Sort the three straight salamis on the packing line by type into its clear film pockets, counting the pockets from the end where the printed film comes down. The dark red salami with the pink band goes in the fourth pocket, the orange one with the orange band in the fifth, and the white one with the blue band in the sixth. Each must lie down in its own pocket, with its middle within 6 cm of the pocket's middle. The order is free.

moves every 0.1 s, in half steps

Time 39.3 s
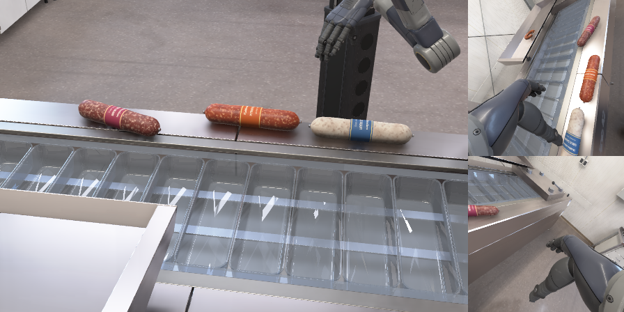C535 R438666728500599484402497482096t515488623i521606624m504606625r487607622l472604602e474651811 L559662602500600500581500558096t515512623i521394624m504394625r487393622l472396602e628672619

R502498502 L502500502t500499500i500501500m500501500r500501500l500501500
L506514501498498500500t500491501i500509501m500509500r500509500l500507504
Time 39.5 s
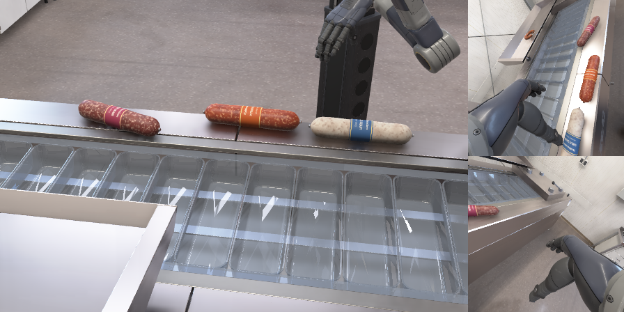C535 R438666728500599484402497482096t515488623i521606624m504606625r487607622l472604602e474651811 L559663602500600500581500558096t515511623i521396625m504395625r487394622l472397603e628672619

L510536499498494498500t500488501i500513501m500512500r500512500l500508504e523518532
L522558500496490496500t500492501i500512501m500512500r500512500e546520561
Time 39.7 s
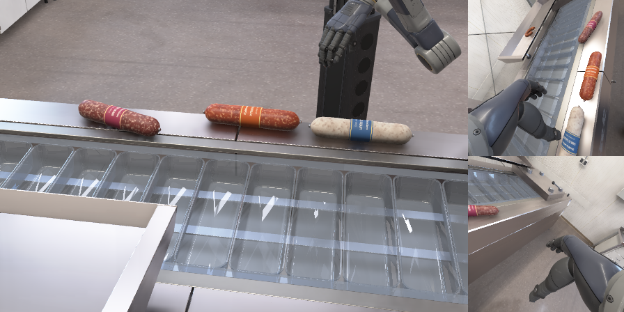C535 R437666728501599484402498482096t515488623i521606624m504606625r487607622l472604602e474651811 L560668602501600499580499561082t515502624i521406625m504404625r487403622l472403606e630674622

L536574498493486493500t500494500i500505500m500505500r500505500l501506503e546538583
L549580497491482493500t500499500i500499500m500499500r500504500l500502501
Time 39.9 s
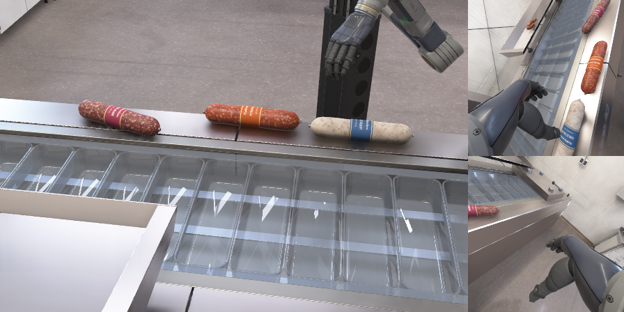C535 R438666728501599484402497482096t515488623i521606624m504606625r487607622l472604602e474651811 L565677601504600496576499565077t515499624i521409626m504407625r488407622l472406607e635678631

L559576496491480491500t500487501i500505500m500502500l500503501
L567568493489478489500t500499500i500499500m500501500
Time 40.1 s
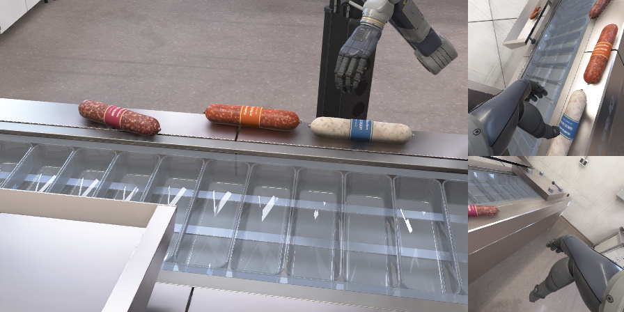C535 R438666728500599484402497482096t515488623i521606624m504606625r487607622l472604602e474651811 L572685601508599493570499571070t515494625i521411626m504407625r488409622l472407608e636686643

L573560491489476489500t500488500i500506500m500504500
L575552493487474489500t500503500i500499500m500501500
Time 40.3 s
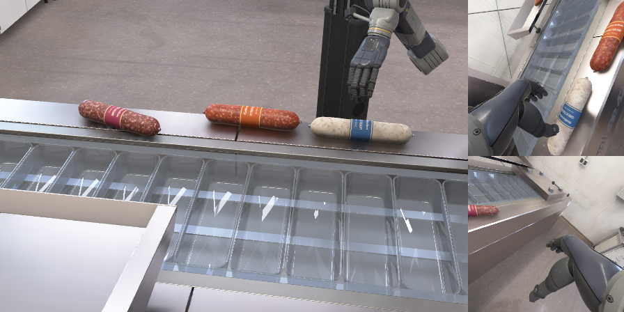C535 R437666728501599484402498482096t515488623i521606624m504606625r487607622l472604602e474651811 L580692599513599490563499578066t515491625i521412626m504409625r488409622l472408608e635692655

L573542493487472487500t500492500i500505500m500503500
L563532494487470487500t500506500i500498500m500501500e460536574
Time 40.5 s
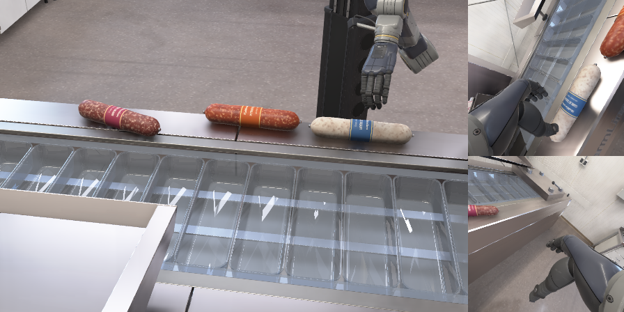C535 R438666728501599484402498482096t515488623i521606624m504606625r487607622l472604602e474651811 L588696598519597487554500584064t515490625i521413626m504410625r488409622l472408608e632697666

R502500500 L551526497487470487500t500505499e458532560
L534520499487470487500m500499500
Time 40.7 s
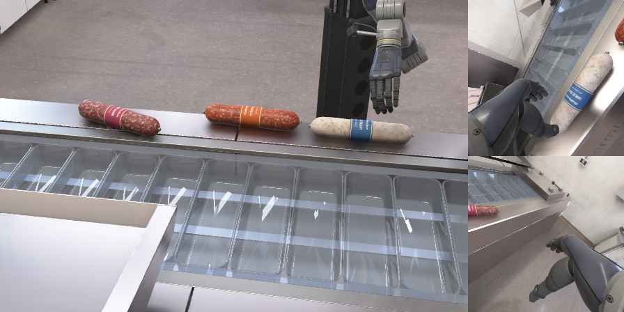C535 R438666728500599484402497482096t515488623i521606624m504606625r487607622l472604602e474651811 L593699598526595485544502590070t515495625i521411626m504410625r488409622l472408608e627701673

L522514500487472487500
L508508503487472487500
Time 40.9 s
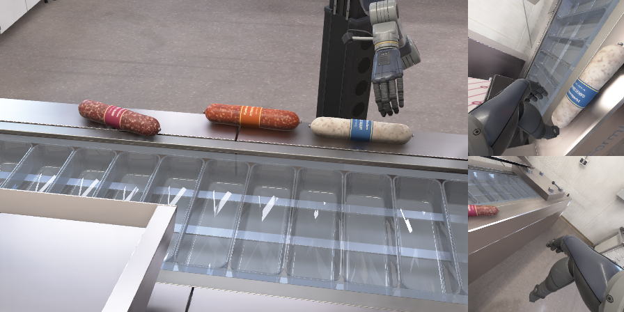C535 R437666728501599484402498482096t515488623i521606624m504606625r487607622l472604602e474651811 L595700598532593483534505594072t515496624i521410626m504410625r488409622l472408608e623703677

L493506505487474487500e470516503
L487504505491478489500
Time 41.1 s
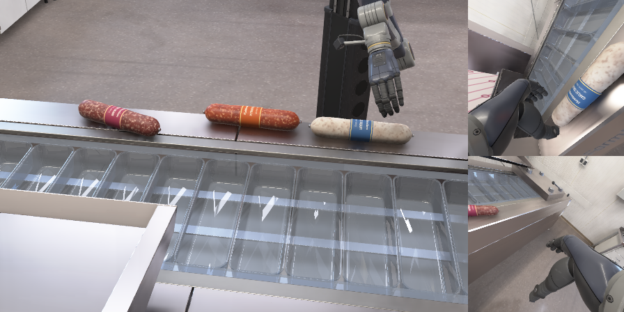C535 R438666728500599484402497482096t515488623i521606624m504606625r487607622l472604602e474651811 L594701599538591483525508596072t515497624i521410626m504410625r488409622l472408608e620705678

L485502505493482493500e477512488
L490500503494490495500e487506493
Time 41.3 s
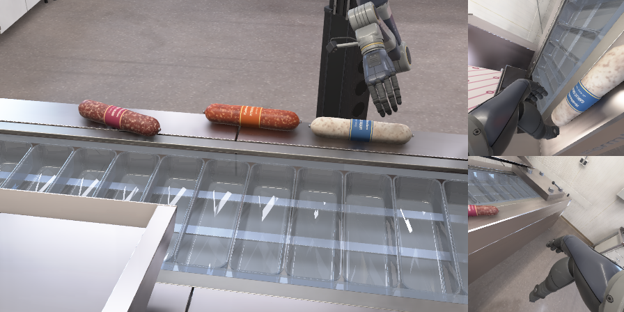C535 R437666728501599484402498482096t515488623i521606624m504606625r487607622l472604602e474651811 L592701599541590483519510598072t515497624i521410626m504410625r488409622l472408608e618706677

L498498502498496498500e494502495
hold
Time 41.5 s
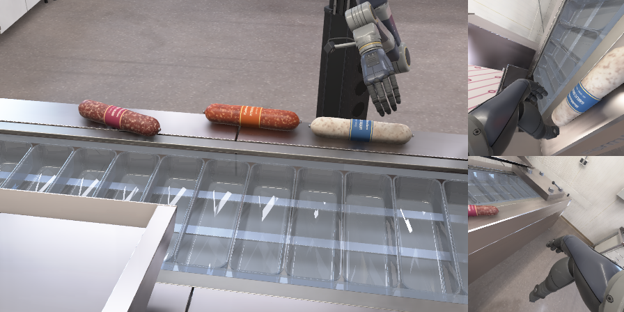C535 R437666728501599484402498482096t515488623i521606624m504606625r487607622l472604602e474651811 L592701599542589483519510598072t515497624i521410626m504410625r488409622l472408608e617706676

hold
hold
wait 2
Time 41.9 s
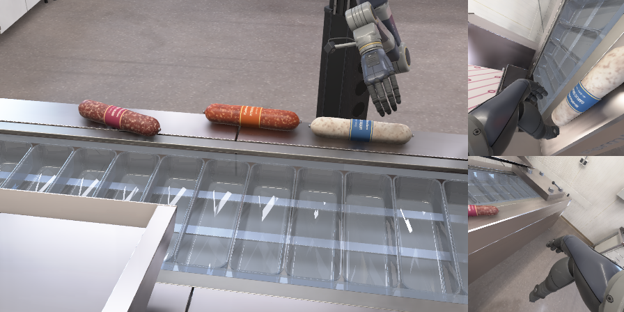C535 R437666728501599484402498482096t515488623i521606624m504606625r487607622l472604602e474651811 L592701599542589483519510598072t515497624i521410626m504410625r488409622l472408608e617706676

L504500500
hold
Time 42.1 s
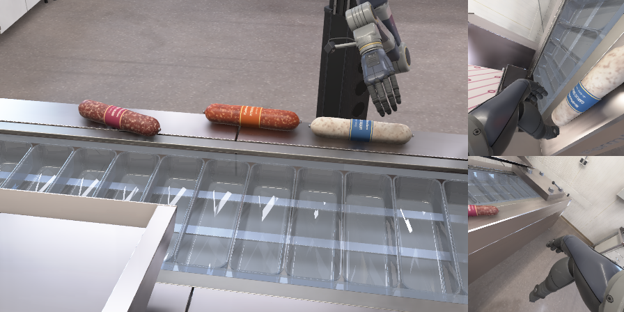C535 R437666728501599484402498482096t515488623i521606624m504606625r487607622l472604602e474651811 L592701599542589483519510598072t515497624i521410626m504410625r488409622l472408608e617706676

hold
L500502500
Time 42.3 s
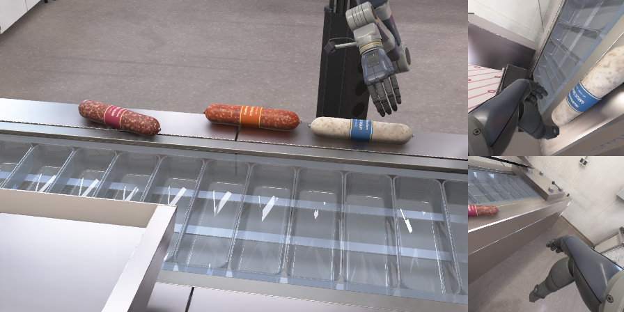C535 R437666728501599484402498482096t515488623i521606624m504606625r487607622l472604602e474651811 L592701599542589483519510598072t515497624i521410626m504410625r488409622l472408608e617706676

L486516501
L472532501
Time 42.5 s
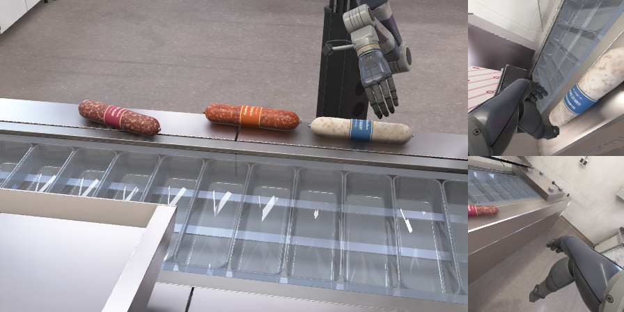C535 R437666728501599484402498482096t515488623i521606624m504606625r487607622l472604602e474651811 L590703599542589483519510598072t515497624i521410626m504410625r488409622l472408608e618706676

L470538501
L470540501
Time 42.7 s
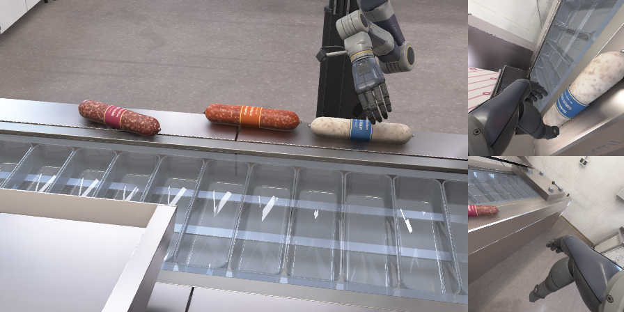C535 R437666728501599484402498482096t515488623i521606624m504606625r487607622l472604602e474651811 L586708599542589483519510598072t515497624i521410626m504410625r488409622l472408608e619705677

L474542501
L476544500
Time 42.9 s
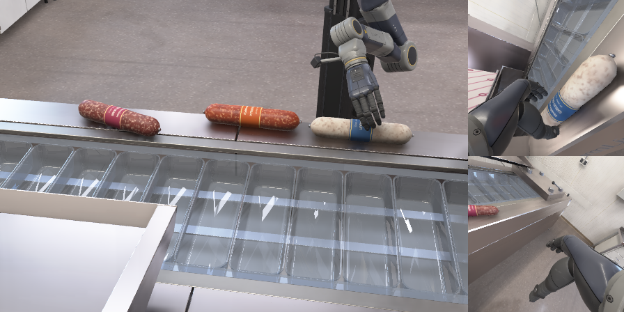C535 R437666728501599484402498482096t515488623i521606624m504606625r487607622l472604602e474651811 L583713599542589483519510598072t515497624i521410626m504410625r488409622l472408608e621704676

L482544500
L486540501500502500500
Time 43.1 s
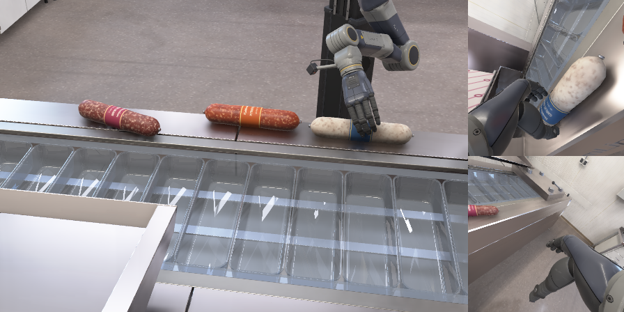C535 R437666728501599484402498482096t515488623i521606624m504606625r487607622l472604602e474651811 L581717599542589483519510598072t515497624i521410626m504410625r488409622l472408608e622704676

L494524501
hold
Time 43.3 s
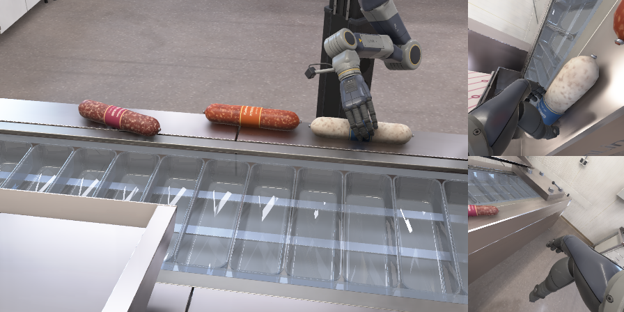C535 R437666728501599484402498482096t515488623i521606624m504606625r487607622l472604602e474651811 L580719599542589482519510598072t515497624i521410626m504410625r488409622l472408608e624703676

hold
hold
Lt500490500i500507500m500508500r500508500l500513501
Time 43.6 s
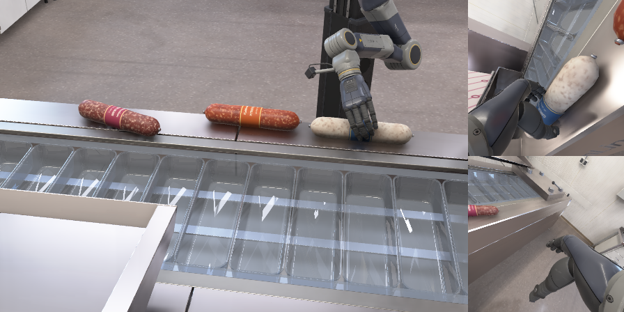C535 R437666728501599484402498482096t515488623i521606624m504606625r487607622l472604602e474651811 L580719599542589483519510598071t515496624i521410626m504410625r488409622l472408608e624703676

Lt500487500i500510500m500512500r500512500l500516501
Lt500487500i500510500m500512500r500512500l500514501
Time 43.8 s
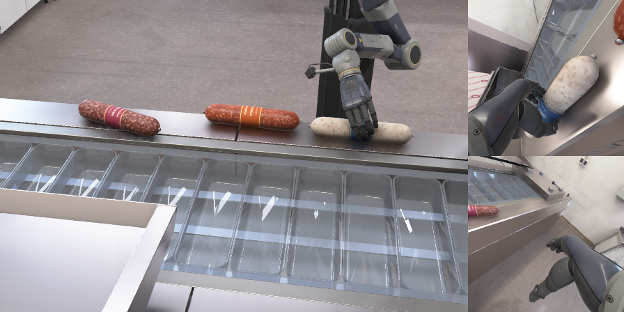C535 R437666728501599484402498482096t515488623i521606624m504606625r487607622l472604602e474651811 L580719599542589482519510598055t515487624i521418626m504417626r488418622l472422609e624703677

Lt500489500i500511500m500505500r500511500
Lt501491499i500504499m500502499r500502500l500497500
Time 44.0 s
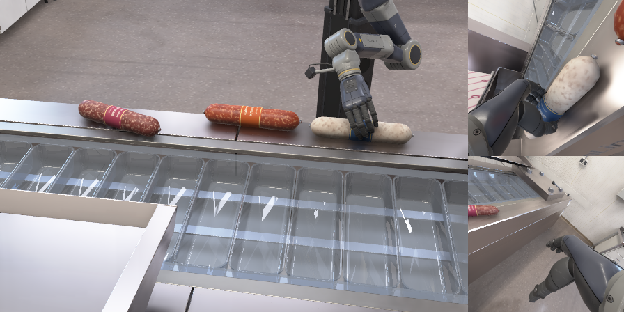C535 R437666728501599484402498482096t515488623i521606624m504606625r487607622l472604602e474651811 L580719599542589482519510598053t515486625i521420626m504418626r487424622l472425610e624703676

Lt502474495i500512498m500506498r500501500
Lt504459487i499520496m500511497r500499500
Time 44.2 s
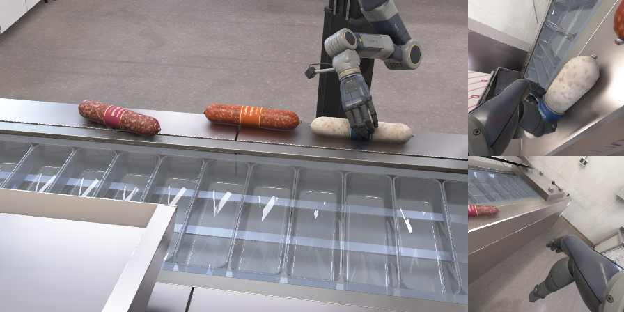C535 R437666728501599484402498482096t515488623i521606624m504606625r487607622l472604602e474651811 L580719599542589483519510598051t515484624i521419625m504418625r487422622l472421609e624703677

Lt504459487i499522496m500512497r500504499
L498488498t504458486i499525495m500516497r500507499l500503500
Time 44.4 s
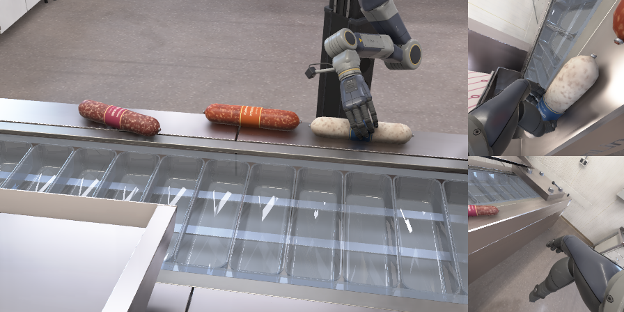C535 R437666728501599484402497482096t515488623i521606624m504606625r487607622l472604602e474651811 L580719599542589483519510598050t515483624i521419625m504418625r487423621l472420609e624703677

L494468495i499526495e473516487
L483448488498508500500t502458485
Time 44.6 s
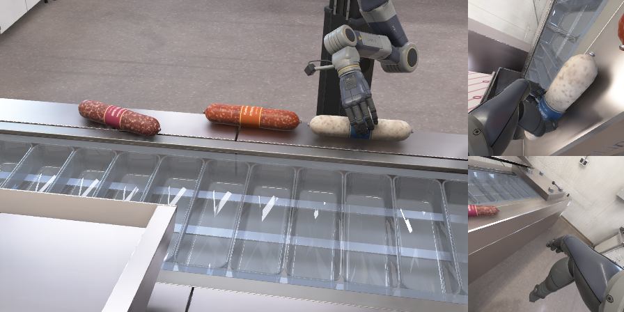C535 R437666728501599484402498482096t515488623i521606624m504606625r487607622l472604602e474651811 L579715598542589483520510597050t518484625i520420625m503419625r487425621l472423609e621704675

L466432479498518498500t501457485r501505499
L454436473498522498500
